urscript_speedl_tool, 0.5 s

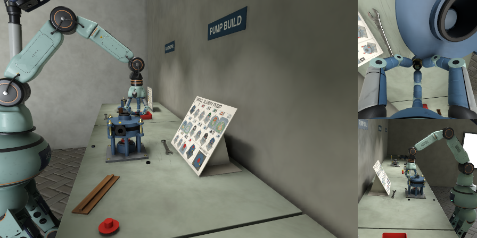R -210 230 1131, 0 100 1, -89 0 45, 23, tips 0 -20 133, 17 10 133, -17 10 133. Base. Camera 1258, 0 22 98, 100 -1 0

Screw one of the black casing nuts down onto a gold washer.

speedl(in_tool([0.000, 0.001, 0.000, 0.00, 0.00, 0.38]), a=5)
rq_move(241)
set_thumb([0.000, 0.014, 0.000])
set_index([-0.012, -0.008, 0.000])
set_middle([0.012, -0.007, 0.001])
set_base([0.000, 0.000, 0.000])
